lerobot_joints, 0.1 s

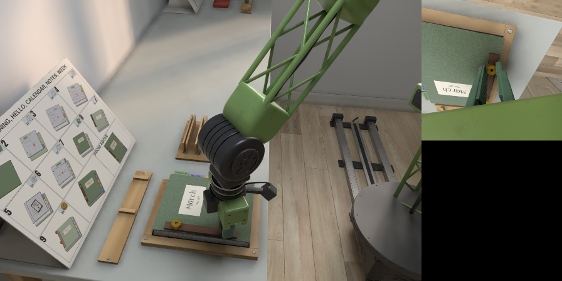R joints -10 51 89 0 40 13, 943 155 43, 0 0 -100, 5 100 0, 19. Torso joints 634. Base. Camera 1116 551 659, -25 -72 -64, -95 32 1
{"j1.pos": -10.0, "j2.pos": 51.3, "j3.pos": 89.0, "j4.pos": 0.1, "j5.pos": 39.6, "j6.pos": 12.9, "grip.pos": 18, "t1.pos": 634.4, "forward.pos": 0.0, "left.pos": 0.0, "turn_left.pos": 0.0}

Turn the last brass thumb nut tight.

{"j1.pos": -10.0, "j2.pos": 51.3, "j3.pos": 89.1, "j4.pos": 0.1, "j5.pos": 39.6, "j6.pos": 33.4, "grip.pos": 0, "t1.pos": 634.4, "forward.pos": 0.1, "left.pos": 0.0, "turn_left.pos": 0.0}
